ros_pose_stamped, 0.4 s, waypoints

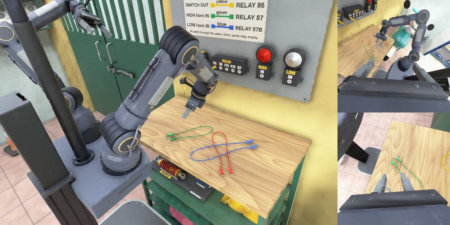R 433 -161 182, -19 47 -86, 93 37 0, 40. L 296 175 566, 3 -82 -58, -85 -32 41, 110. Base. Camera -221 -779 783, 56 63 -54, 68 -72 -13
right_pose: {position: {x: 0.4331, y: -0.1607, z: 0.1817}, orientation: {x: -0.539, y: -0.800, z: -0.148, w: 0.217}}
right_gripper: {position: 0.0399}
left_pose: {position: {x: 0.2960, y: 0.1749, z: 0.5657}, orientation: {x: 0.778, y: -0.427, z: 0.236, w: 0.395}}
left_gripper: {position: 0.1100}
base: {forward: 0.0000, left: 0.0000, turn_left: 0.000}

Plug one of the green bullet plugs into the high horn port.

right_pose: {position: {x: 0.3999, y: -0.1590, z: 0.0815}, orientation: {x: -0.347, y: -0.901, z: -0.094, w: 0.243}}
left_pose: {position: {x: 0.2960, y: 0.1747, z: 0.5659}, orientation: {x: 0.778, y: -0.427, z: 0.236, w: 0.395}}
